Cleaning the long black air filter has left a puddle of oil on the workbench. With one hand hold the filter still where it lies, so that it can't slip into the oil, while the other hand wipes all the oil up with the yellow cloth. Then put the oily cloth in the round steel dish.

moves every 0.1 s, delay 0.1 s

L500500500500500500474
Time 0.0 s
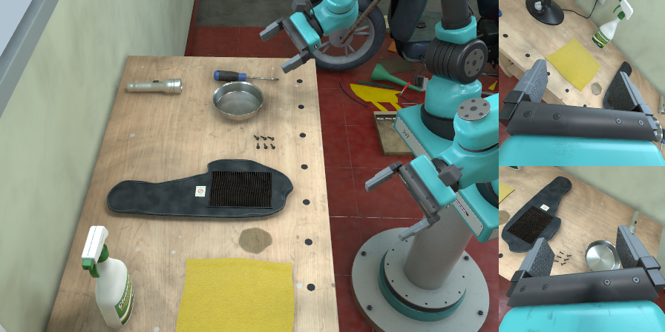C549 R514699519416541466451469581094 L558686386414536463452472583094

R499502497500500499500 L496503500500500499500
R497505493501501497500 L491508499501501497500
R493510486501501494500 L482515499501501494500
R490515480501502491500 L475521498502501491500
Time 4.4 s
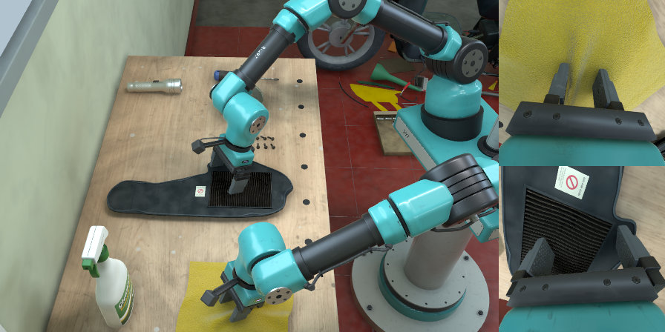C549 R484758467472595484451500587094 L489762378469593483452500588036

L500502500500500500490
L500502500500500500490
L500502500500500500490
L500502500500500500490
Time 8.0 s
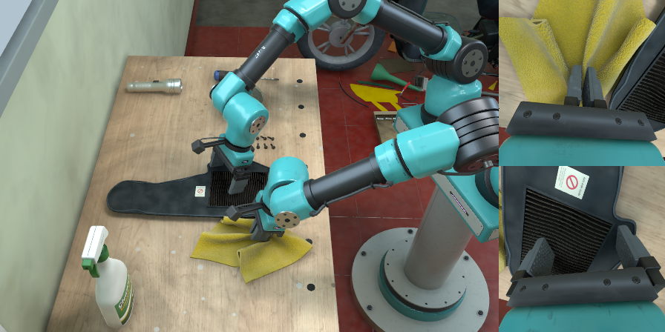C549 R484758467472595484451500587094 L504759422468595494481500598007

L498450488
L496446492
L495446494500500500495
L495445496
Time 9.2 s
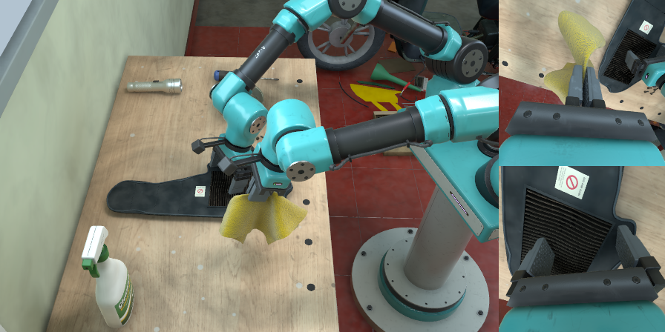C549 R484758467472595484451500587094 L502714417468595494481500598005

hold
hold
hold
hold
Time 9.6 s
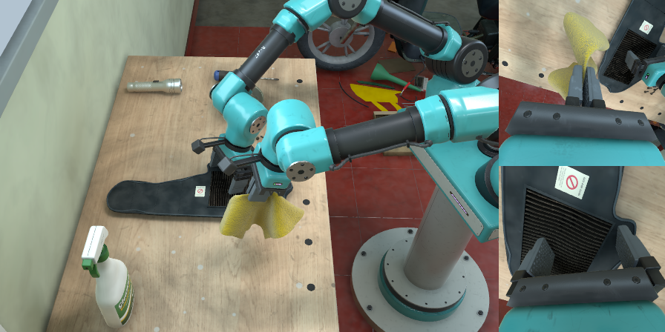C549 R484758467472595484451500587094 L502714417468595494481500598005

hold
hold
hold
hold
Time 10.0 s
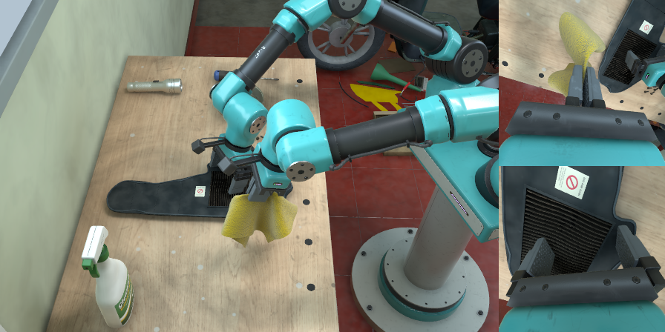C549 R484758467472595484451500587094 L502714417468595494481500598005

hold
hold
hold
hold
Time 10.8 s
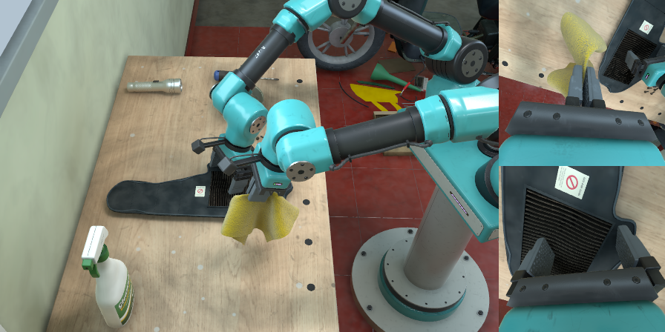C549 R484758467472595484451500587094 L502714417468595494481500598005

hold
hold
hold
hold
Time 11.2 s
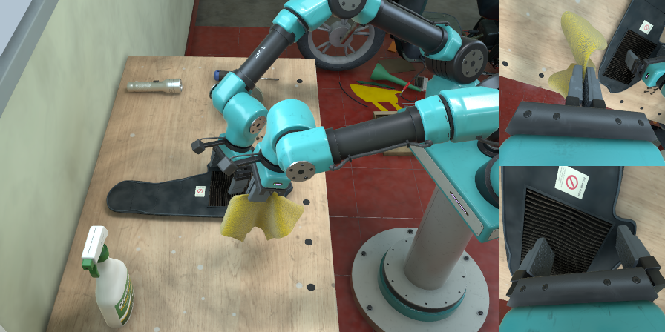C549 R484758467472595484451500587094 L502714417468595494481500598005

hold
hold
hold
hold
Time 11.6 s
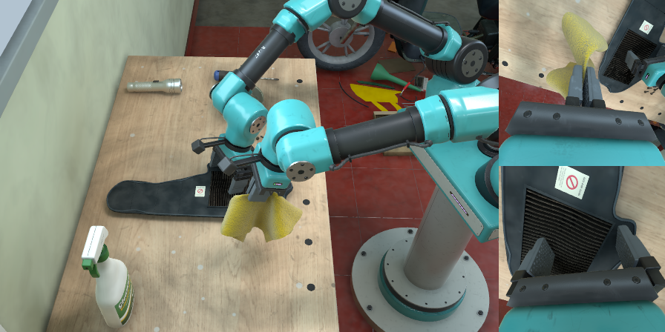C549 R484758467472595484451500587094 L502714417468595494481500598005

hold
hold
hold
hold
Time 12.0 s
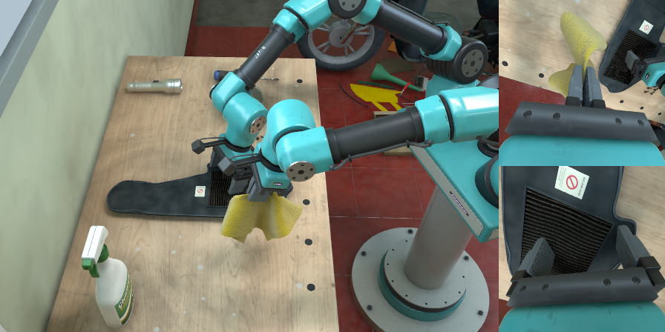C549 R484758467472595484451500587094 L502714417468595494481500598005

hold
hold
hold
hold
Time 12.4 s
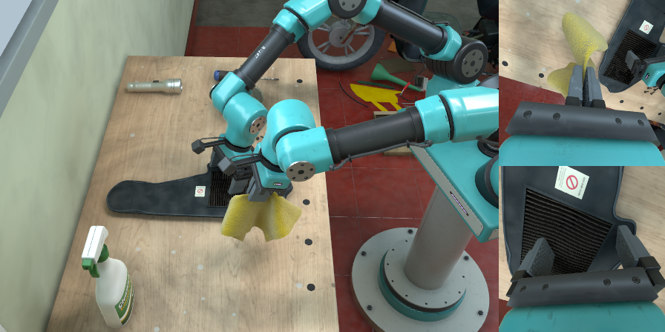C549 R484758467472595484451500587094 L502714417468595494481500598005

hold
hold
hold
hold
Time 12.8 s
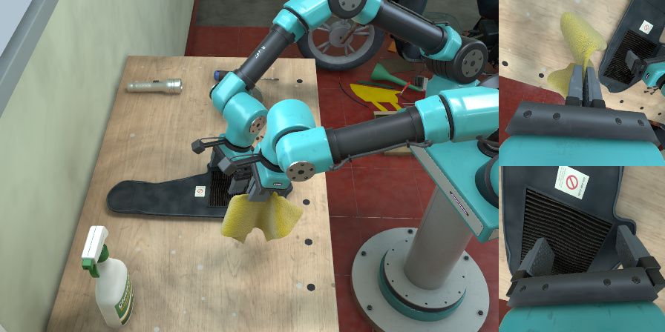C549 R484758467472595484451500587094 L502714417468595494481500598005

hold
hold
hold
hold
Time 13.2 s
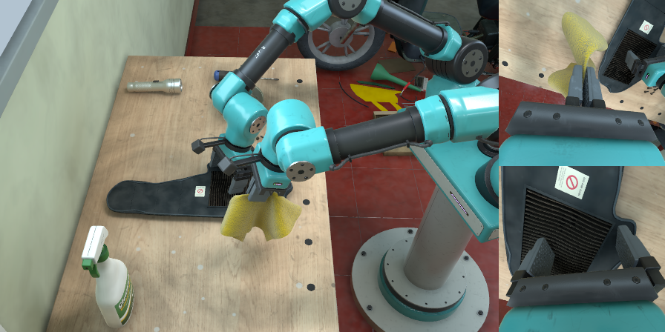C549 R484758467472595484451500587094 L502714417468595494481500598005

hold
hold
hold
hold
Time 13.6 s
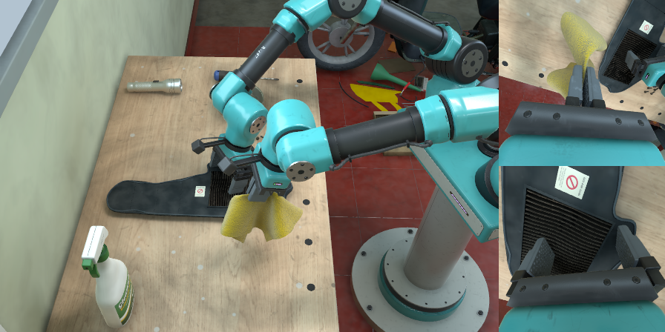C549 R484758467472595484451500587094 L502714417468595494481500598005

hold
hold
hold
hold
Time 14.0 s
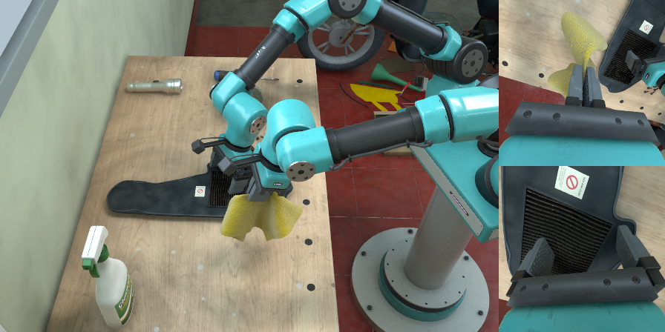C549 R484758467472595484451500587094 L502714417468595494481500598005

hold
hold
hold
hold
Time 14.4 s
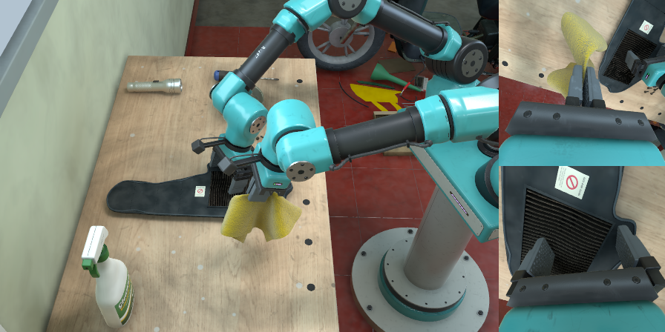C549 R484758467472595484451500587094 L502714417468595494481500598005

hold
hold
hold
hold
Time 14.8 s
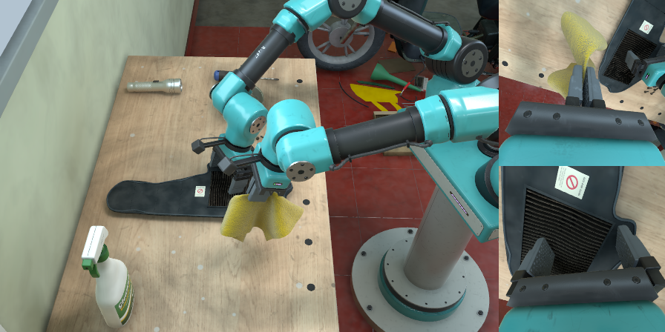C549 R484758467472595484451500587094 L502714417468595494481500598005

hold
hold
hold
R502496503500502500500 L499499507
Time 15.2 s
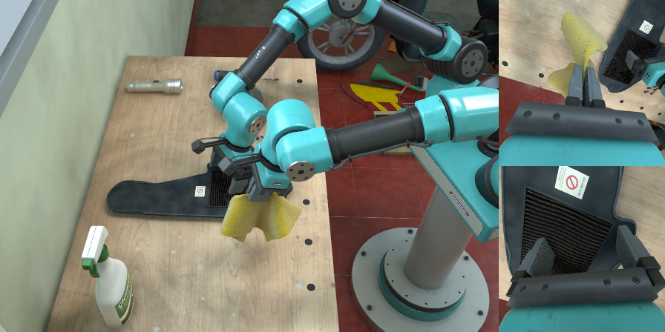C549 R484758467472595484451500587094 L502714417468595494481500598005

R504487507500503501500 L498497516500501500500
R508474515500505501500 L496494530500502500500
R512466522500506500500 L494494540500503500500
R514464532500507500500 L494495548500503500500
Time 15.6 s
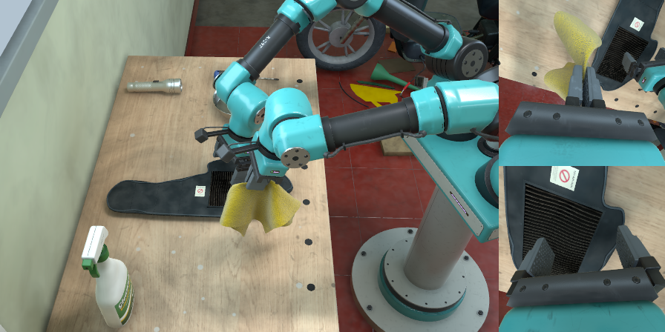C549 R486750472471594485456500590094 L501712426468595495483500598005

R515467538500508500500 L493498550500503501500
R515470542500508500500 L493498551500504501500
R515473544501508500500 L493498551500504500500
R514476547501508500500 L493499551500503500500
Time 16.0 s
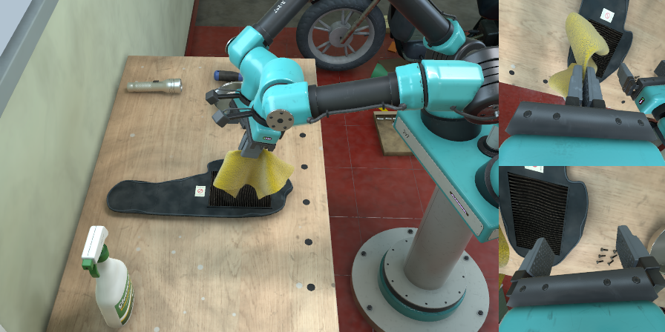C549 R493737488469594489467500594094 L498711447467594496487500599005

R514479548500508500500 L493500552500503501500
R515480549500508500500 L493499551500503501500
R515482549500508500500 L493500550500503501500
R514484550500508499500 L493500551500504501500
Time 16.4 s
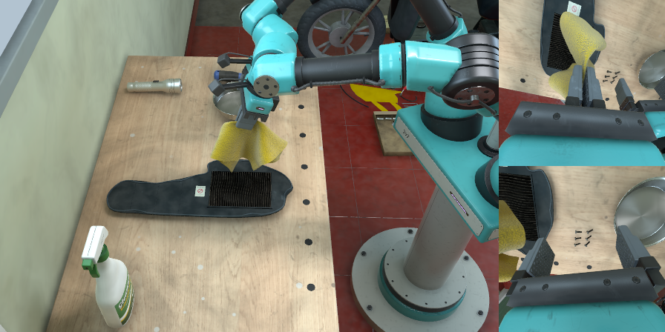C549 R500727512467594493480500598094 L495711472466594497492500600005

R514485549500508499500 L493501551500504500500
R515486550500508500500 L493501551500503500500
R515487551501508500500 L493501551500503501500
R514489552501508500500 L493501552500504501500
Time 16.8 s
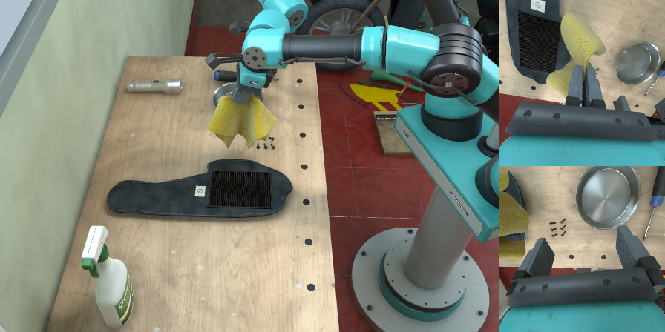C549 R506721531466594497491500600094 L492711492466594498496500600005

R514490551500508500500 L493501551501504501500
R515490552500508500500 L493502551500503501500
R515491551500508500500 L493503550500503501500
R515492552500508500500 L493504551500503501500
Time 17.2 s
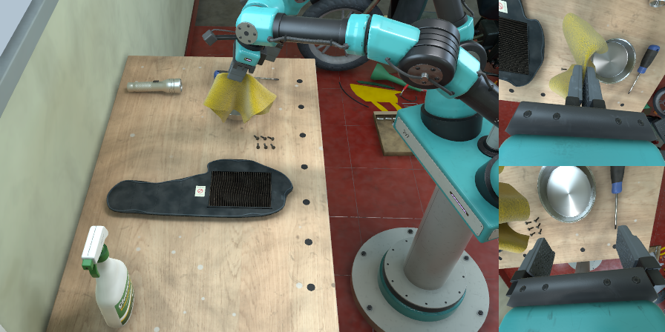C549 R514717556466594501504500600094 L489712517464593500501500600005

R515494551500508500500 L493504551500503501500
R515495550501508500500 L493505549500504500500
R514496546501508500500 L494506545
R511498535500506500500 L496506533500502501500
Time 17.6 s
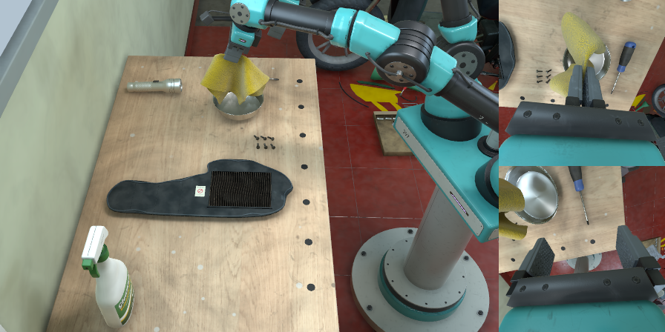C549 R520714574466594505514500599094 L487714535464593502505500600005

R508500523500503500500 L497505521500502501500
R504499511 L498502510
hold
hold
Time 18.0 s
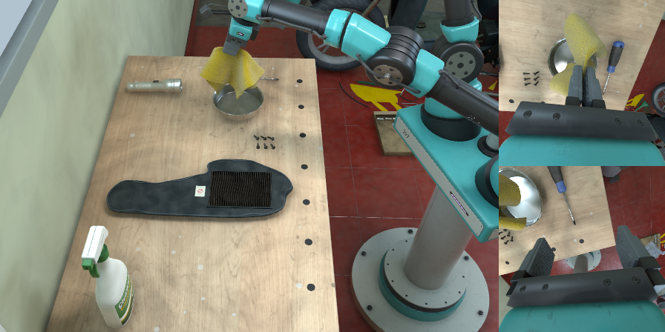C549 R522714583466594506518500598094 L486715543464593502506500600005

hold
hold
hold
hold
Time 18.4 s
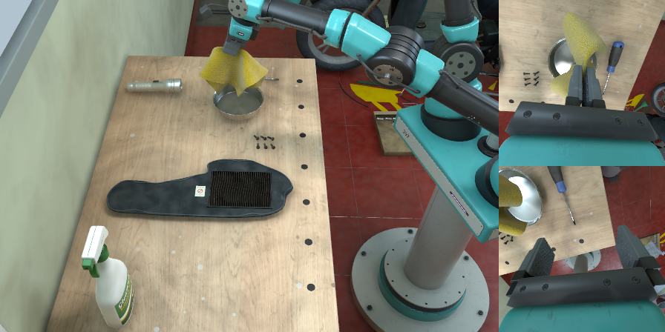C549 R522714583466594506518500598094 L486715543464593502506500600005

hold
hold
hold
hold
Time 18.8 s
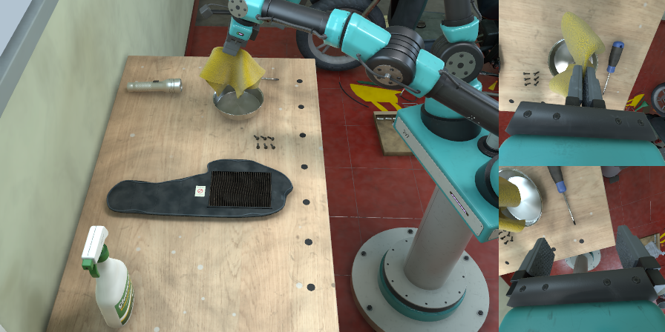C549 R522714583466594506518500598094 L486715543464593502506500600005

hold
hold
hold
hold
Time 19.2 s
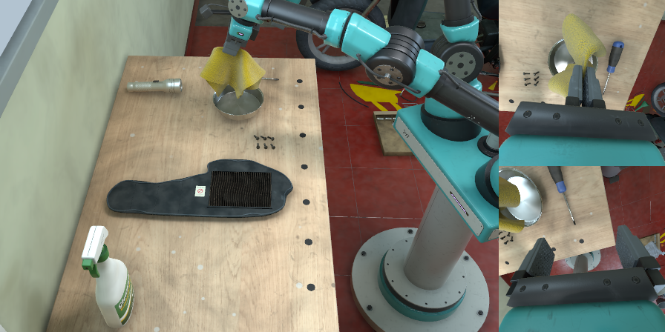C549 R522714583466594506518500598094 L486715543464593502506500600005

hold
hold
hold
hold
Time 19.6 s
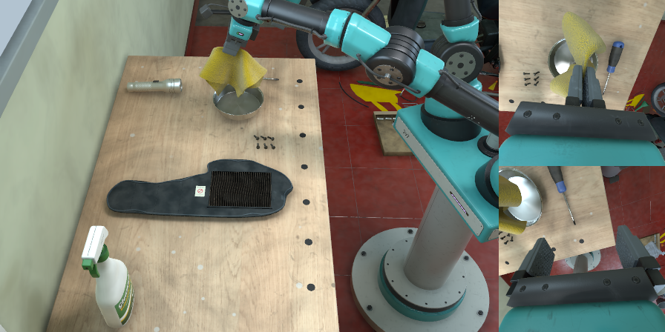C549 R522714583466594506518500598094 L486715543464593502506500600005

hold
hold
hold
hold
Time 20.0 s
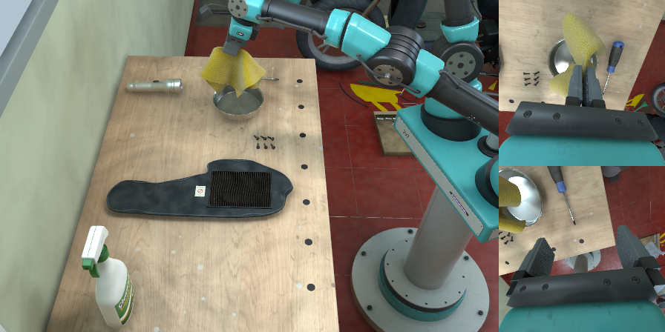C549 R522714583466594506518500598094 L486715543464593502506500600005

hold
hold
hold
hold
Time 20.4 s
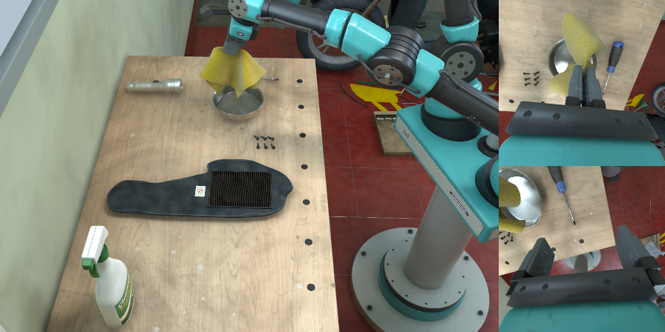C549 R522714583466594506518500598094 L486715543464593502506500600005

hold
hold
hold
hold
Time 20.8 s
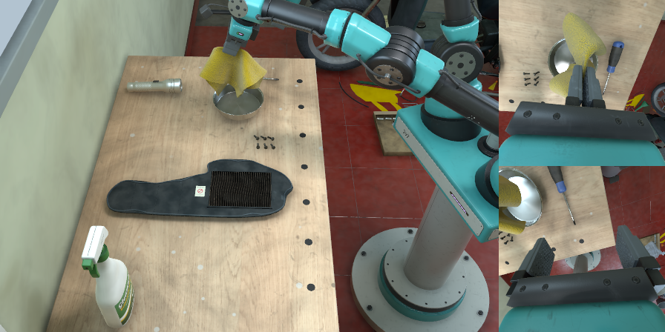C549 R522714583466594506518500598094 L486715543464593502506500600005

hold
hold
hold
hold
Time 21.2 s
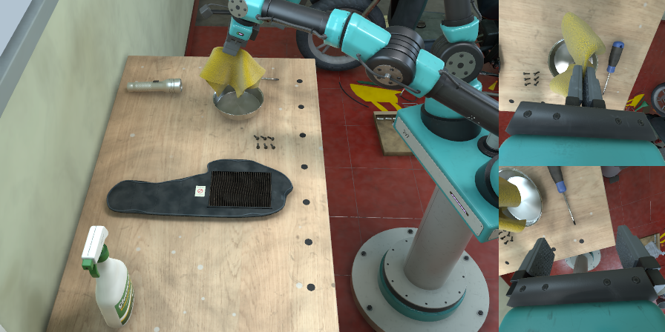C549 R522714583466594506518500598094 L486715543464593502506500600005

hold
hold
hold
hold
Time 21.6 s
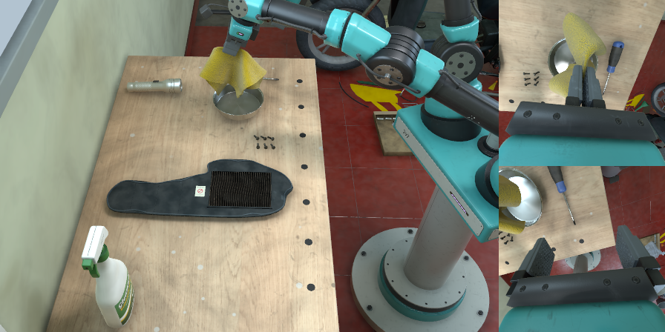C549 R522714583466594506518500598094 L486715543464593502506500600005

hold
hold
hold
hold
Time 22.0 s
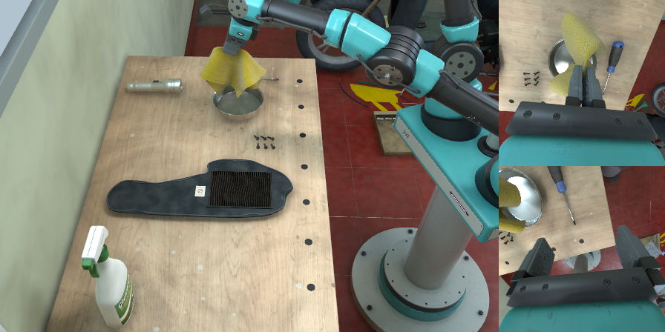C549 R522714583466594506518500598094 L486715543464593502506500600005

hold
hold
hold
hold
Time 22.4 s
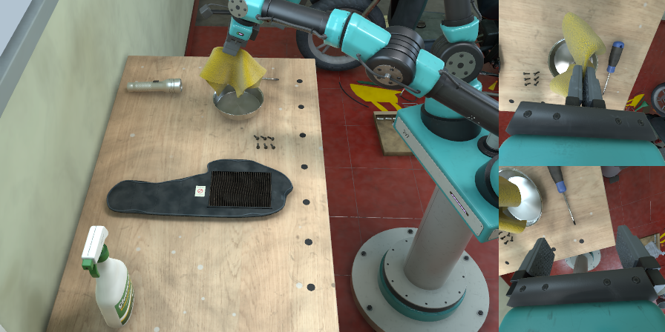C549 R522714583466594506518500598094 L486715543464593502506500600005

hold
hold
hold
hold
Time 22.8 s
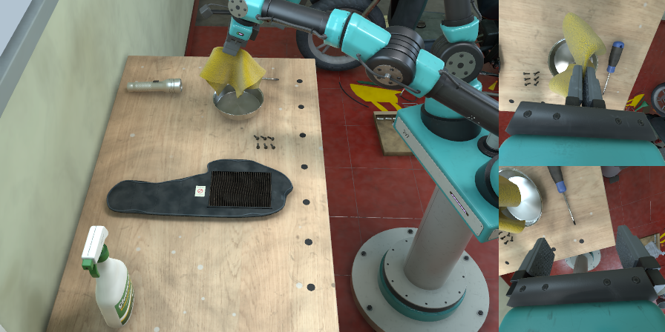C549 R522714583466594506518500598094 L486715543464593502506500600005

hold
hold
L494506500500500502500
L489513501500500504500
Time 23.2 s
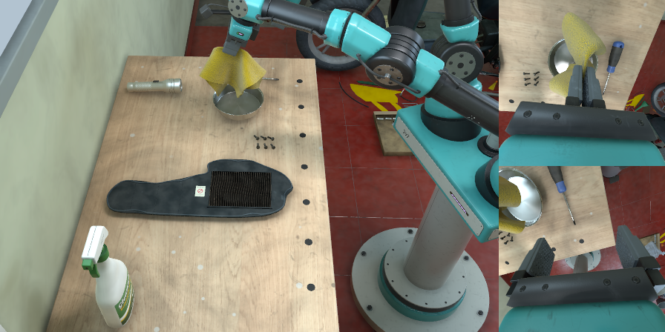C549 R522714583466594506518500598094 L485716543462593502506500600005

L487522501500501504500
L488527501
L496529500
L508525500500500499500
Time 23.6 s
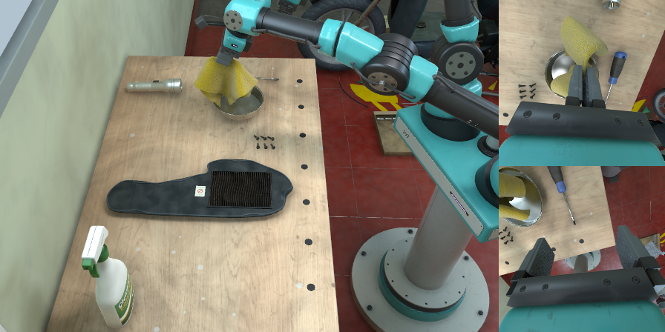C549 R522714583466594506518500598094 L480725544459591503507500600005

R500500500 L520517499500500498500
L528511498500500498500
L533508498500500498500
L532509499500501497500
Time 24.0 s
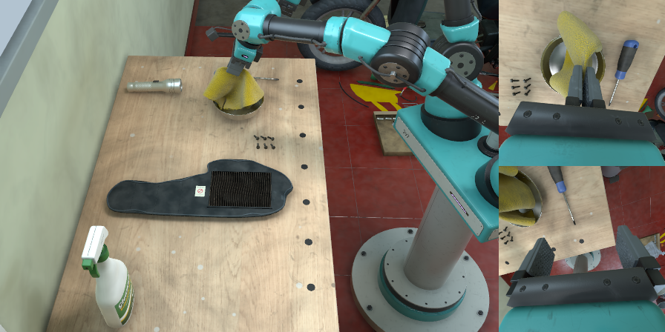C549 R522714583466594506518500598094 L489733543461592502506500600005

L526511499
L518516498
L503520499500500499500
L489522500
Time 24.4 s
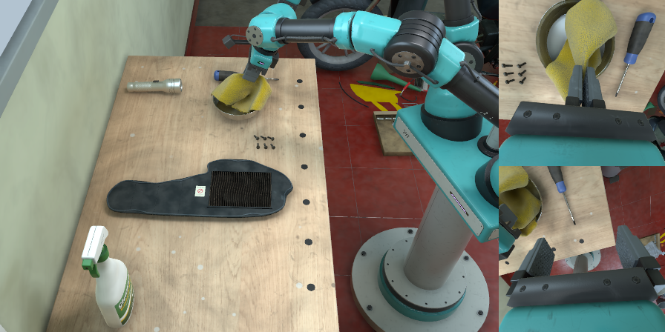C549 R522714583466594506518500598094 L499738542463593503507500600005

L479520501
L475516502
L473515502
L474515502
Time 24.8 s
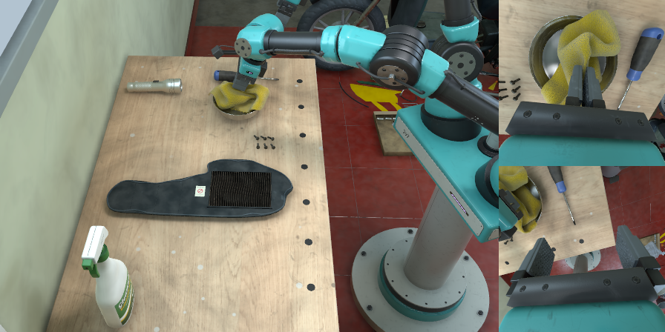C549 R522714583466594506518500598094 L488747543464593502506500600005

L483517501
L492519501
L498516500
L501513500
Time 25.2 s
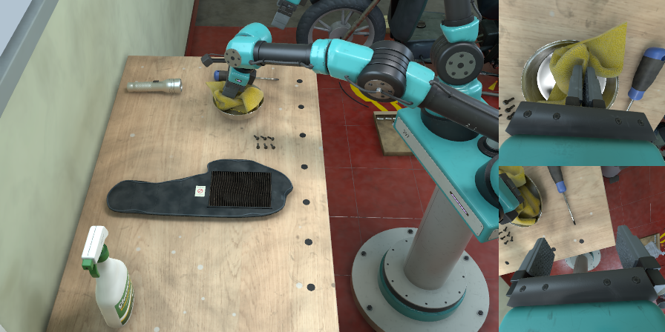C549 R522714583466594506518500598094 L484754544464593502506500600005

L502507500500500500500
L501505500
hold
hold
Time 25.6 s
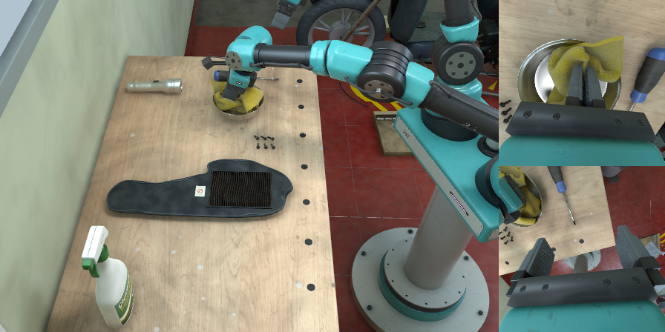C549 R522714583466594506518500598094 L484755544463593502506500600005

hold
L501503499500500500540
L500502500500500500540
L500500500500500499540
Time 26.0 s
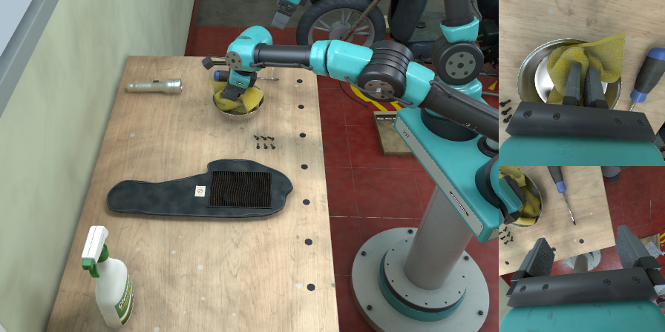C549 R522714583466594506518500598094 L484755543463593502506500600014

L500498500500501499540
L501492499500501500540
L503485499500500500540
L506473499500501500540
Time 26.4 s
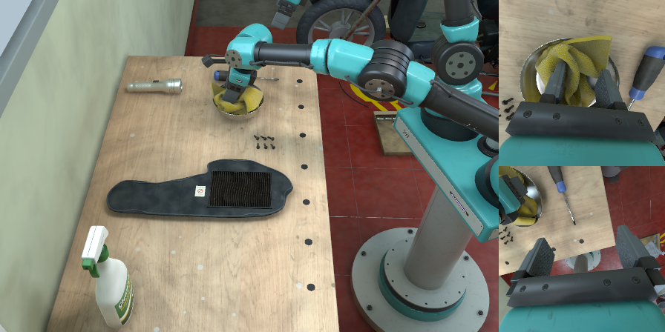C549 R522714583466594506518500598094 L484752543464593503507500600050

L510463500500502499539
L514456500500502499500
L518457499500502499500
L523458498500502499500
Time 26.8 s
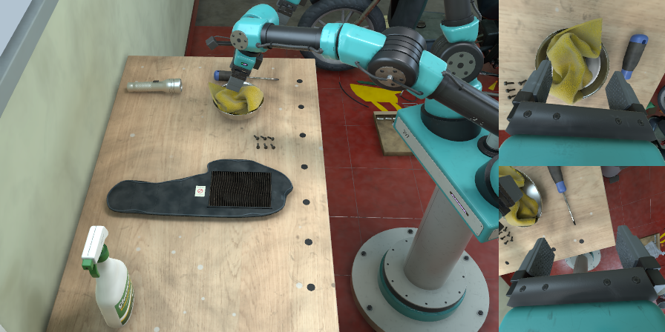C549 R522714583466594506518500598094 L491734543465593504509500600091

L526460499500502499500
L529463499500502499500
L528469498
L523476499500501499500
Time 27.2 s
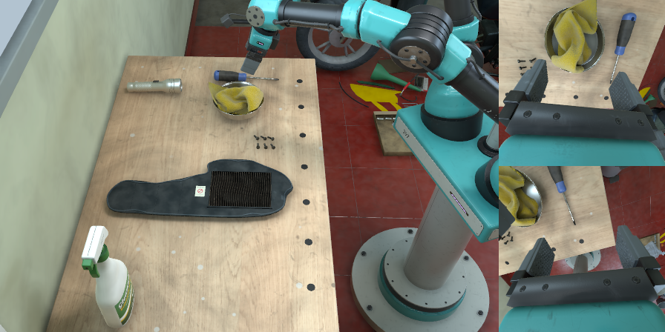C549 R522714583466594506518500598094 L503718542465594505512500599094

L515486500
L507494499
L502498499
L500500500
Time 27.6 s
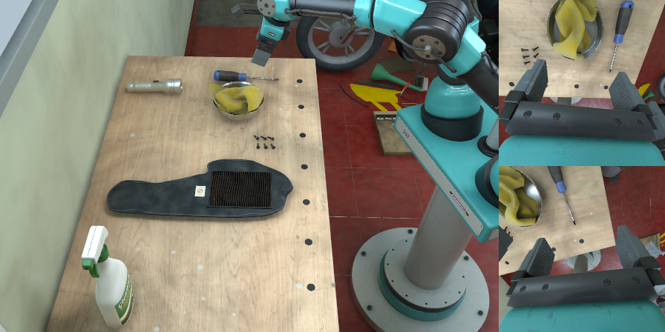C549 R522714583466594506518500598094 L507715542466594505513500599094

hold
hold
hold
hold
